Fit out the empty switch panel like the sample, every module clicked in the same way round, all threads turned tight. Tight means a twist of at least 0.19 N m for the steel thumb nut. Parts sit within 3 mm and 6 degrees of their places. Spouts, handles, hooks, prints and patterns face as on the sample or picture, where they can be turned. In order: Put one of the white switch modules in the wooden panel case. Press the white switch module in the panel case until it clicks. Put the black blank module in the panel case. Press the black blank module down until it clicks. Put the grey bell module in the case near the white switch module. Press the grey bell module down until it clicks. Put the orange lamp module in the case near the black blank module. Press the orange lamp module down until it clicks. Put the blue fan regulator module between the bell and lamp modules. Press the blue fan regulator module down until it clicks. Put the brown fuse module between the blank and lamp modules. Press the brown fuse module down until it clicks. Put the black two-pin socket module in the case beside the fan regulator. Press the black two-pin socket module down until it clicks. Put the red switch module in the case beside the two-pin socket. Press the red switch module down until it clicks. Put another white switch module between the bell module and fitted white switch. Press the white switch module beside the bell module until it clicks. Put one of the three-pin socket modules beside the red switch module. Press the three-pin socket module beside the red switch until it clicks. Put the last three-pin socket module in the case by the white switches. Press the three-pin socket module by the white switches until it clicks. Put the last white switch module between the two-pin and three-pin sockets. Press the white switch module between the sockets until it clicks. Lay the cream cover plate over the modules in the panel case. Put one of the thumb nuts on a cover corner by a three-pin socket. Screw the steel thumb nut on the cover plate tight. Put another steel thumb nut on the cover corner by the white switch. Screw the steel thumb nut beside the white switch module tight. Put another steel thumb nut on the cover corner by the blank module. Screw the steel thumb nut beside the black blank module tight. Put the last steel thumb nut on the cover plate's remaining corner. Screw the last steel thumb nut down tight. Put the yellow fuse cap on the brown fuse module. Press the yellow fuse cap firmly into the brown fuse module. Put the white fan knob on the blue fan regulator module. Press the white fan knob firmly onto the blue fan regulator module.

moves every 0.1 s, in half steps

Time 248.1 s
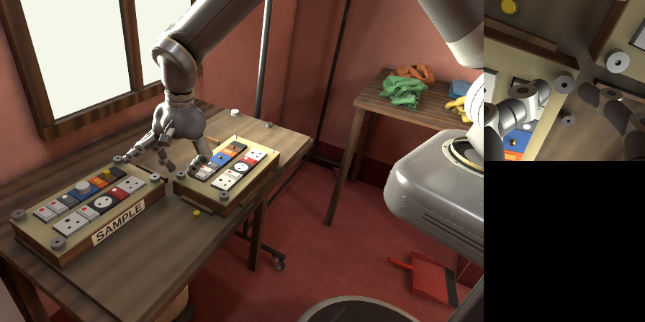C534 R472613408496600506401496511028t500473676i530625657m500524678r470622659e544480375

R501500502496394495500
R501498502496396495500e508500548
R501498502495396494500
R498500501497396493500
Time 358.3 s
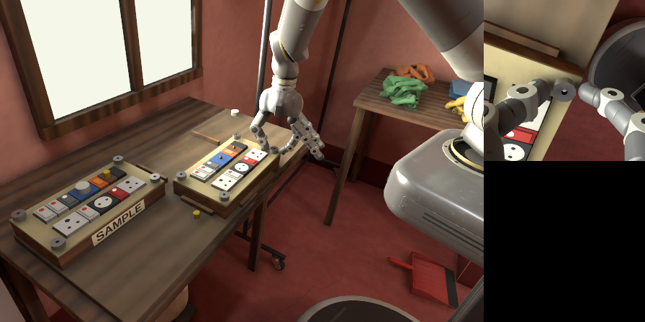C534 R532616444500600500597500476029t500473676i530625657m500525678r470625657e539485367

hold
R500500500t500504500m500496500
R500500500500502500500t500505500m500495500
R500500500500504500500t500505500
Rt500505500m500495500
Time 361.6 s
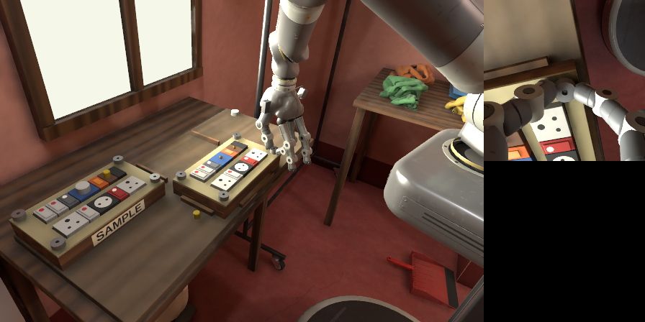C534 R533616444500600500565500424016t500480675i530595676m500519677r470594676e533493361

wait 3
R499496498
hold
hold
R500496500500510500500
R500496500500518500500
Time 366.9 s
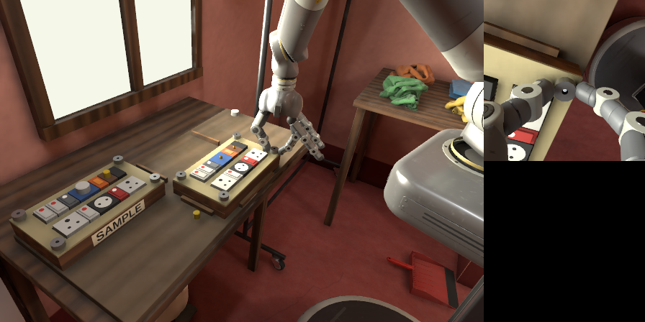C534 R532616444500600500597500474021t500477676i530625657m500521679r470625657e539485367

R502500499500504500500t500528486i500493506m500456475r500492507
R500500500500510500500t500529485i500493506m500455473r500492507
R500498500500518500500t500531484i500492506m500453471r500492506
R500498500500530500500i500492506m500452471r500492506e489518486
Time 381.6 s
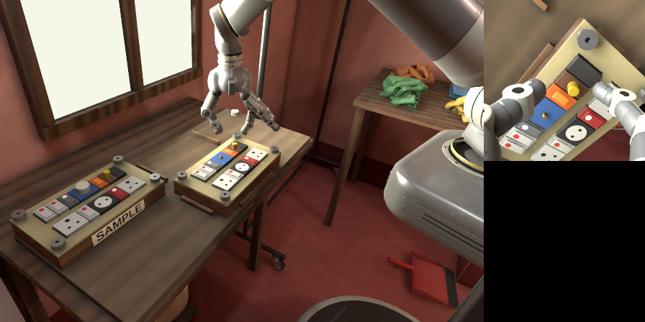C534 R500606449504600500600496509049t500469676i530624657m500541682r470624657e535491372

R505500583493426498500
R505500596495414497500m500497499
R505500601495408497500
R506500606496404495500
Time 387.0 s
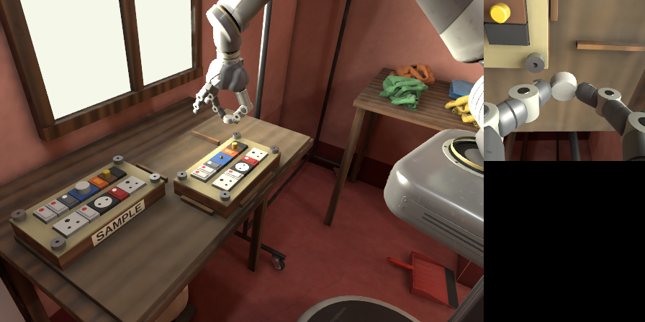C534 R498605463504598519414494551024t500475675i530594677m500522678r470598675e549479394

R487502372497492500500
R489502381497492500500
R491508397499494498500
R492516414499496498500
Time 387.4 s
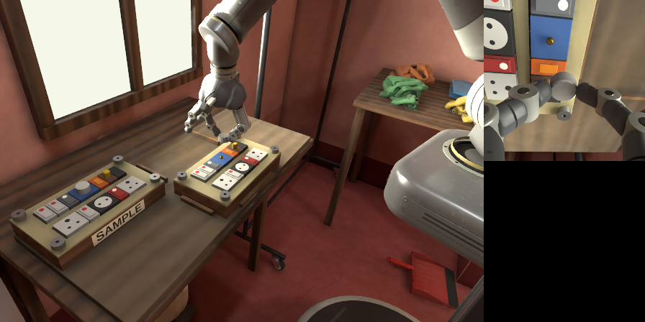C534 R496606438503598519412494547024t500475675i530594677m500522678r470598675e551473380

R494518438499496498500
R497514461
R498508481
R501504494
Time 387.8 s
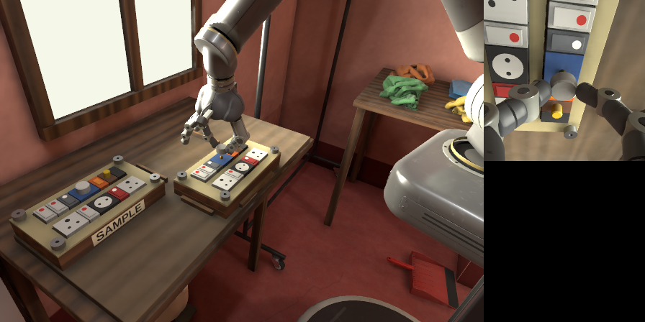C534 R495609430503598518411494546024t500475675i530594677m500522678r470598676e551473375

R500502500
hold
hold
R500502500
R501504502
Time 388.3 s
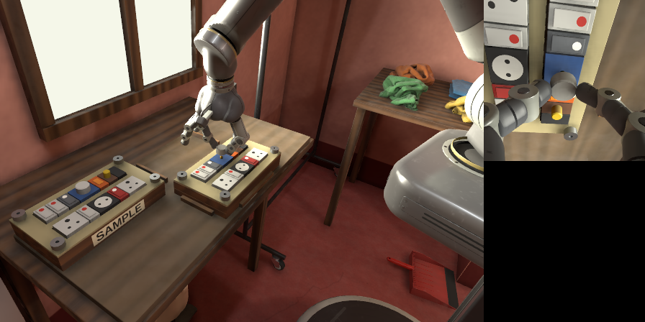C534 R495609430503598518411495546024t500475675i530594677m500522678r470598676e551473375

R501506502
R500510500
R500512500
R500512500
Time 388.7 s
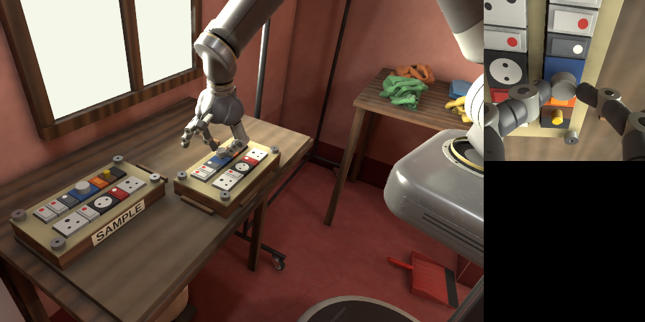C534 R495612430503598518411495546024t500475675i530594677m500522678r470598676e549474376

R501510502
R501510502
R500508500
hold
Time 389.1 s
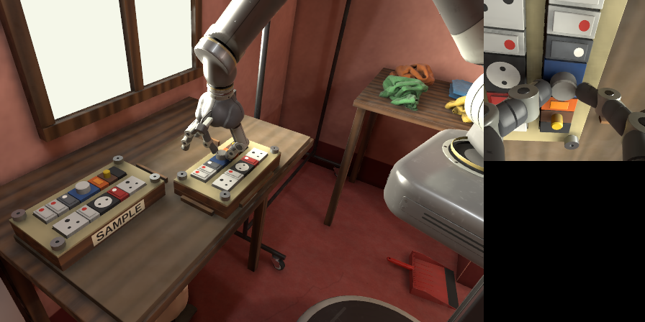C534 R495613431503598518411495546024t500475675i530594677m500522678r470598676e548475376

R500502500
hold
hold
hold
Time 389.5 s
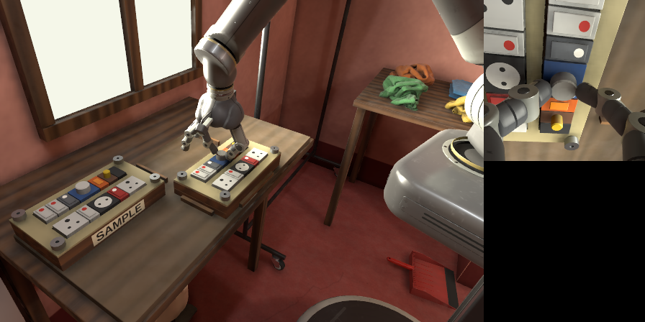C534 R495614431503598518411495546024t500475675i530594677m500522678r470598676e548475376

R500498500499498498500t500505498m500492497
R500500500t500499500m500499500
R500500500500498500500t500498500m500501500
Rt500497500m500503500
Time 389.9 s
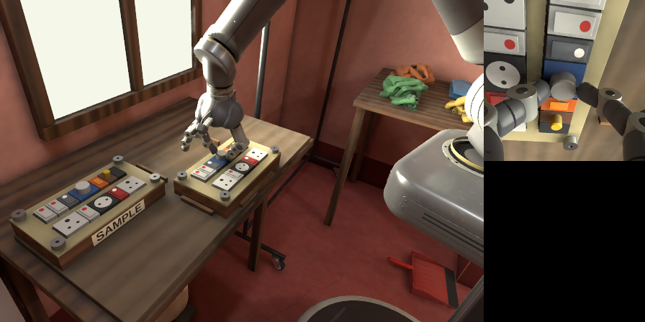C534 R495614431503598518410495544028t500473675i530594677m500523678r470598676e548475376

R500494500t500497500m500504500
R498488501498502501500t500497500m500504500
R488480507493502503500i500510495m500504500r500509495
R478476515487500506500i500517491m500503500r500516491
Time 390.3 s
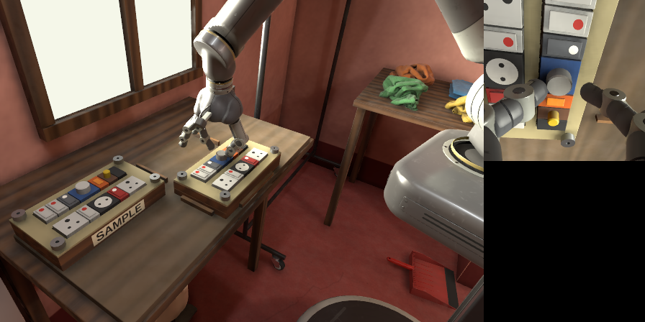C534 R494611431502599515411495545034t500470675i530596676m500527678r470599675e550474378

R474482521482500507500t500499500i500517490r500520487
R472490520481500508500i500516489r500517487
R478498515485500507500i500514489m500501500
R488502510490500503500t500499500i500512491r500508493
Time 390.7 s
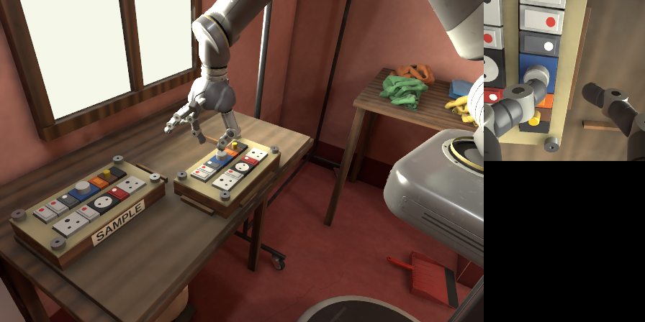C534 R488609435497600502411497545037t500469675i530618662m500529678r470616664e551475388

R495506504496500501500i500508494
R500510500i500504497r500507494
R503514497r500507494
R503518497r500503497
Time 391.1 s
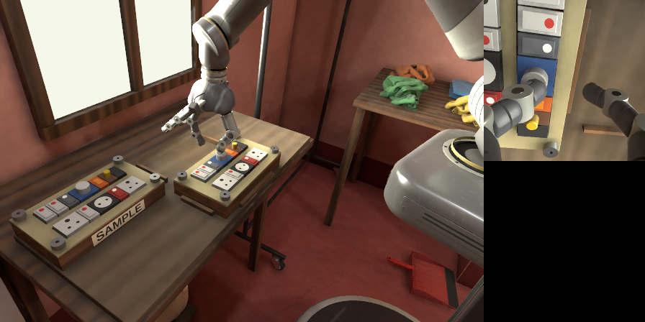C534 R488610435497600501411497545037t500469675i530625657m500530678r470621660e550477390

R502526499t500499501r500505496
R500534500
R500536500t500497502
R500540500t500497503r500504496
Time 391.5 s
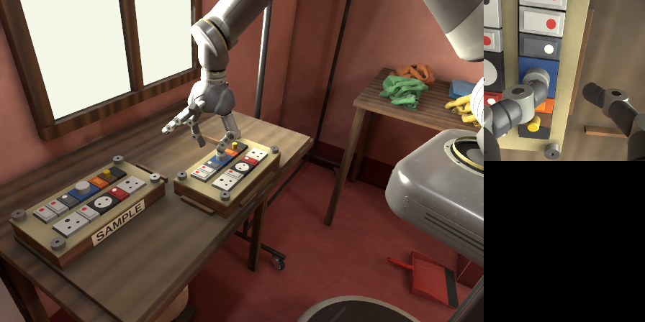C534 R488611435499600500411499546036t500470674i530625657m500530678r470622659e549478390

Rt500496503
Rt500496504r500503497
Rt500495504r500504496
Rt500494505
R498536501t500488505m500505500
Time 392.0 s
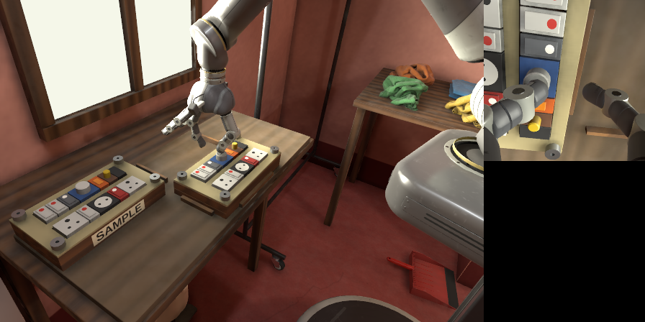C534 R488611434500600500411500546035t500471674i530625657m500530678r470622660e548478390

R500528500t500477504m500514500
R500516500t500471503m500515500
R504492499t500469502
R512464496t500469502e523472481
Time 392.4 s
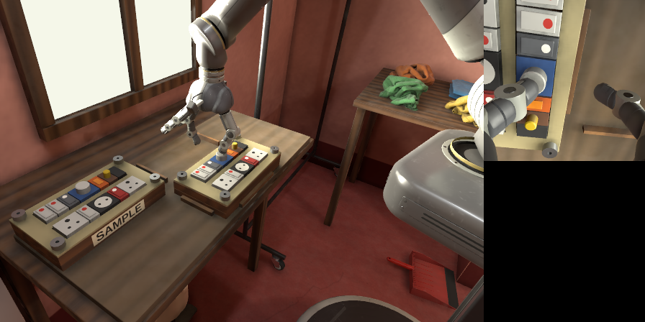C534 R488610435499600500411499546067t500453677i530625657m500543678r470622660e550477390

R513434494t500488499
R517420489501500502500t500506499
R526418487499500498500t500512499
R529420485t500511499
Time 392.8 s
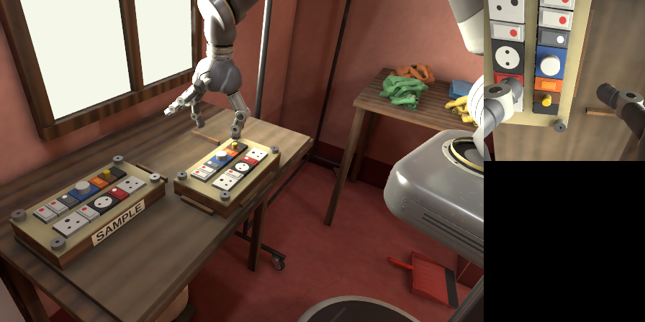C534 R492594433498600501411497545076t500446677i530625657m500545678r470622660e559468385

R533426484499500496500
R532438485
R521454488
R515470493497500497500
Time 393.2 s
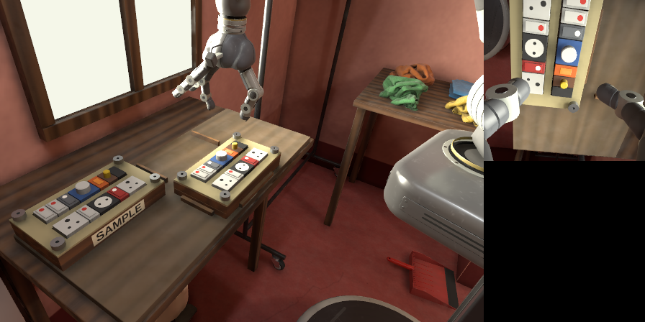C534 R498580429499600501411499545070t500451676i530625657m500545678r470622660e569461381

R507486497
hold
hold
hold
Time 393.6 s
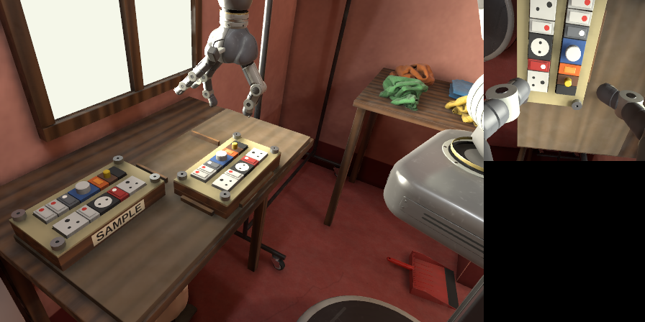C534 R499579429500600500411500545070t500452676i530625657m500545678r470622660e570460381

hold
hold
hold
hold
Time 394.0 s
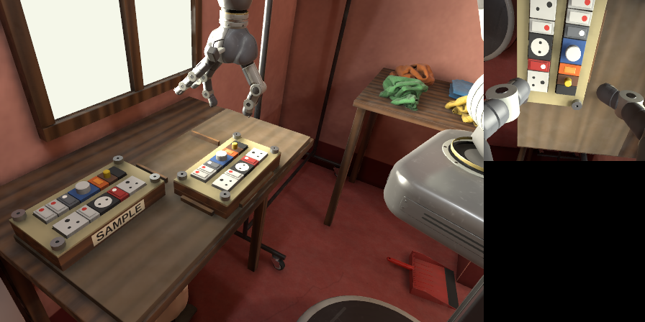C534 R499579429500600500411500545070t500452676i530625657m500545678r470622660e570460381

hold
hold
hold
hold
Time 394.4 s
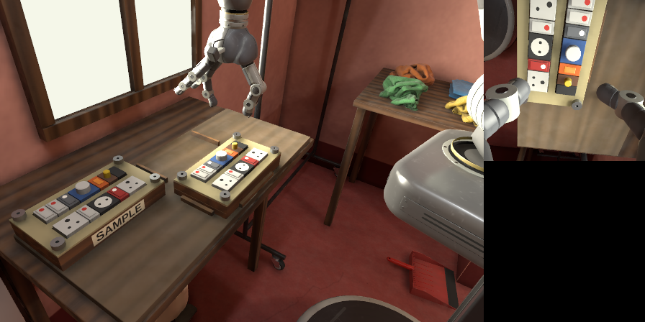C534 R499579429500600500411500545070t500452676i530625657m500545678r470622660e570460381

done
